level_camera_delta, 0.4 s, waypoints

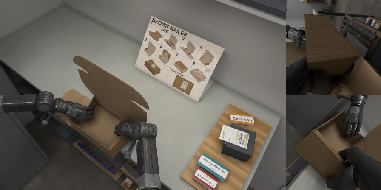R -67 951 493, 8 98 19, -86 -3 51, 35, tips 15 29 124, 21 80 125, 4 78 126, -12 74 122, -27 67 109. L -251 959 624, 44 70 57, -78 -2 63, 0, tips 16 -40 123, 21 -53 126, 4 -50 124, -12 -46 121, -28 -49 109. Base. Camera 1832, 1 79 61, 100 -1 0

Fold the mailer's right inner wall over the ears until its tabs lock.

R509500500500501499496t500503500i500501500m500499500r500498500l499499500 L498514499502501499501t503468483i497523489m501505497r500502499l500500500 B500500500
